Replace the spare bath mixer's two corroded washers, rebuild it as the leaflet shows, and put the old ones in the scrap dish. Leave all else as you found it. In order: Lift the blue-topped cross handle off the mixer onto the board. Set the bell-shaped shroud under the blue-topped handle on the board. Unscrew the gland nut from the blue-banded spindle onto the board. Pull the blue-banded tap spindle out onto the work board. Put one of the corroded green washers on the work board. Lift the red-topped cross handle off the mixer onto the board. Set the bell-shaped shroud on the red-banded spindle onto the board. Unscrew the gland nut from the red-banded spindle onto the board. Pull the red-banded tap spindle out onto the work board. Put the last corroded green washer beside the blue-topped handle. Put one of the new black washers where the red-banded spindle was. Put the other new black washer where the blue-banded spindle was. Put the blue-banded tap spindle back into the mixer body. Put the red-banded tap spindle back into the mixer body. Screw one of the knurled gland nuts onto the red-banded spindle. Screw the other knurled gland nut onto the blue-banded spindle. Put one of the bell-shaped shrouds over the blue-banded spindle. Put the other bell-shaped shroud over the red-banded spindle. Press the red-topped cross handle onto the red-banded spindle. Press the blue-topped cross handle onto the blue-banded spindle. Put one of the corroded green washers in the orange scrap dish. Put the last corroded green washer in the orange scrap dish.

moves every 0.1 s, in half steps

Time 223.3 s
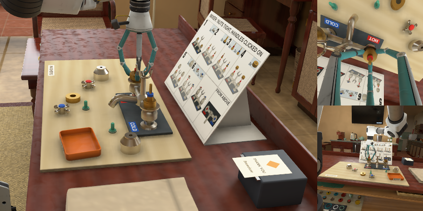C527 R488629560500600500490500600040t500474699i523512699m478513699e424554497

hold
hold
hold
R497498500499546498500t500521494i473489490m524479490
R497498500499586498500
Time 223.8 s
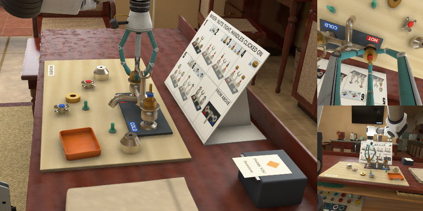C527 R488629560500600500505500600040t500474699i523512699m477513699e424555497

R496498501500580500500
R497498502
R497498502500514500500i470493490m523479490
hold
